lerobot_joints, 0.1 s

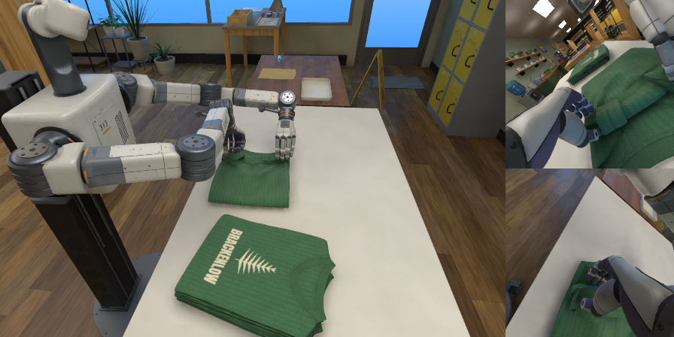R joints 83 -14 -94 75 -104 64 -161, 414 257 52, -6 -22 -97, 29 93 -23, 33, tips 15 23 124, 21 71 125, 4 71 125, -12 72 122, -28 74 109. L joints 66 38 -62 50 -56 86 89, 616 235 51, -3 -32 -95, 9 94 -32, 33, tips 15 -23 125, 21 -71 126, 4 -71 125, -12 -72 122, -28 -73 109. Torso joints 650. Base. Camera 577 -725 711, -6 80 -60, 100 5 -3
{"right_j1.pos": 82.9, "right_j2.pos": -14.4, "right_j3.pos": -94.0, "right_j4.pos": 75.3, "right_j5.pos": -103.9, "right_j6.pos": 63.6, "right_j7.pos": -160.8, "right_grip.pos": 35, "right_thumb_x.pos": 14.9, "right_thumb_y.pos": 22.9, "right_thumb_z.pos": 124.2, "right_index_x.pos": 21.2, "right_index_y.pos": 71.2, "right_index_z.pos": 125.4, "right_middle_x.pos": 3.8, "right_middle_y.pos": 71.3, "right_middle_z.pos": 125.3, "right_ring_x.pos": -12.3, "right_ring_y.pos": 72.0, "right_ring_z.pos": 121.8, "right_little_x.pos": -27.7, "right_little_y.pos": 73.9, "right_little_z.pos": 109.2, "left_j1.pos": 66.0, "left_j2.pos": 38.2, "left_j3.pos": -62.4, "left_j4.pos": 50.4, "left_j5.pos": -56.1, "left_j6.pos": 86.2, "left_j7.pos": 89.1, "left_grip.pos": 34, "left_thumb_x.pos": 14.6, "left_thumb_y.pos": -22.9, "left_thumb_z.pos": 124.7, "left_index_x.pos": 21.0, "left_index_y.pos": -70.8, "left_index_z.pos": 125.6, "left_middle_x.pos": 4.3, "left_middle_y.pos": -71.0, "left_middle_z.pos": 125.4, "left_ring_x.pos": -12.3, "left_ring_y.pos": -71.7, "left_ring_z.pos": 121.8, "left_little_x.pos": -27.6, "left_little_y.pos": -73.2, "left_little_z.pos": 109.5, "t1.pos": 650.2, "forward.pos": 0.0, "left.pos": 0.0, "turn_left.pos": 0.0}

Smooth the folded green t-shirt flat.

{"right_j1.pos": 83.2, "right_j2.pos": -13.9, "right_j3.pos": -93.7, "right_j4.pos": 76.2, "right_j5.pos": -104.1, "right_j6.pos": 63.2, "right_j7.pos": -160.3, "right_grip.pos": 44, "right_thumb_x.pos": 14.9, "right_thumb_y.pos": 17.9, "right_thumb_z.pos": 124.2, "right_index_x.pos": 21.2, "right_index_y.pos": 76.2, "right_index_z.pos": 125.4, "right_middle_x.pos": 3.8, "right_middle_y.pos": 76.3, "right_middle_z.pos": 125.3, "right_ring_x.pos": -12.3, "right_ring_y.pos": 77.0, "right_ring_z.pos": 121.8, "right_little_x.pos": -27.7, "right_little_y.pos": 78.9, "right_little_z.pos": 109.1, "left_j1.pos": 66.5, "left_j2.pos": 39.0, "left_j3.pos": -62.9, "left_j4.pos": 52.6, "left_j5.pos": -57.0, "left_j6.pos": 85.1, "left_j7.pos": 91.2, "left_grip.pos": 42, "left_thumb_x.pos": 14.7, "left_thumb_y.pos": -19.4, "left_thumb_z.pos": 124.7, "left_index_x.pos": 21.0, "left_index_y.pos": -74.2, "left_index_z.pos": 125.5, "left_middle_x.pos": 4.3, "left_middle_y.pos": -74.5, "left_middle_z.pos": 125.4, "left_ring_x.pos": -12.4, "left_ring_y.pos": -75.2, "left_ring_z.pos": 121.8, "left_little_x.pos": -27.5, "left_little_y.pos": -76.6, "left_little_z.pos": 109.5, "t1.pos": 650.2, "forward.pos": 0.0, "left.pos": 0.1, "turn_left.pos": 0.0}
